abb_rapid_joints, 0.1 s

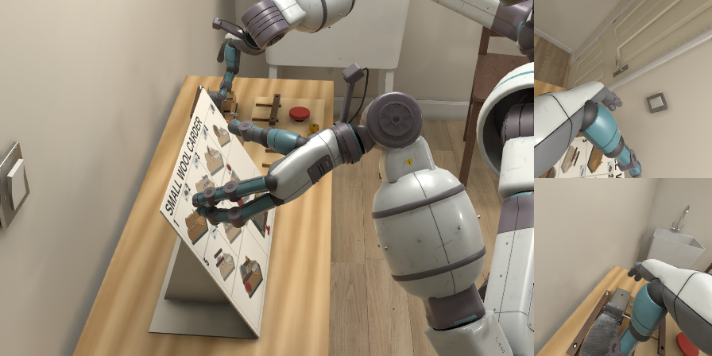R joints 138 15 -101 90 60 -95 139, 876 52 132, 34 16 -93, 52 -85 4, 119, tips 22 -36 139, 30 151 139, 5 152 140. L joints 13 57 71 140 38 -96 139, 470 671 353, 98 13 -15, 18 -92 36, 119, tips 21 13 152, 30 -130 154, 6 -130 154. Torso joints 292. Base. Camera -31 1420 923, 41 -73 -55, -87 -50 0
T_ROB_R: MoveAbsJ [138.3,15.3,-101.2,89.7,59.7,-95.4,138.9], vmax, fine, tool0;
T_ROB_R: g_MoveTo 119.0;
T_ROB_R: Set_thumb [21.5,-35.7,139.1];
T_ROB_R: Set_index [30.0,151.1,139.2];
T_ROB_R: Set_middle [5.3,151.5,139.7];
T_ROB_L: MoveAbsJ [13.2,57.2,71.2,140.0,37.9,-95.8,139.2], vmax, fine, tool0;
T_ROB_L: g_MoveTo 119.0;
T_ROB_L: Set_thumb [21.4,13.5,151.9];
T_ROB_L: Set_index [29.9,-129.6,153.6];
T_ROB_L: Set_middle [5.8,-130.1,154.5];
Set_torso [291.6];
Set_base [0.0,0.0,0.0];

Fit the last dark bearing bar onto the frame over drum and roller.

T_ROB_R: MoveAbsJ [139.4,21.0,-101.3,97.9,61.3,-97.3,141.0], vmax, fine, tool0;
T_ROB_R: Set_thumb [21.5,-36.0,138.8];
T_ROB_R: Set_index [29.8,150.9,139.5];
T_ROB_R: Set_middle [5.4,152.0,140.3];
T_ROB_L: MoveAbsJ [13.4,57.5,71.4,139.8,38.1,-96.0,139.3], vmax, fine, tool0;
Set_torso [289.0];
